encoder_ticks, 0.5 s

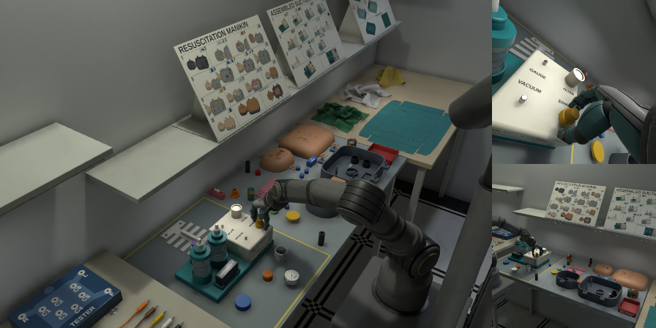R joints -64 39 -70 117 56 22 -17, 516 -1 97, -1 0 -100, 93 -37 -1, 39, tips 12 13 104, 19 66 106, 6 65 105. Torso joints 515. Base. Camera -68 885 1018, 49 -68 -55, -81 -58 0
1323,2493,1248,3374,2688,2297,1855,39,12,13,104,19,66,106,6,65,105,515,0,0,2048

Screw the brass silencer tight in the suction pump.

1834,2360,1650,3268,2828,2579,906,30,12,18,104,20,61,105,6,60,105,515,0,0,2048
